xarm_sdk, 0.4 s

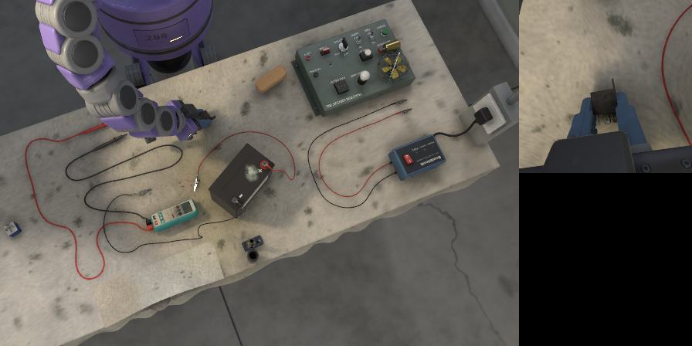R 409 45 26, -21 56 -80, 93 36 0, 27. Camera 907 9 1303, -24 11 -97, 27 96 4
arm.set_servo_cartesian([409.5, 44.6, 26.1, 179.8, -36.6, 111.3])
arm.set_gripper_position(242)

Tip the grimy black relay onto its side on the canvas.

arm.set_servo_cartesian([409.2, 44.6, 20.8, 179.8, -36.6, 111.3])
arm.set_gripper_position(450)
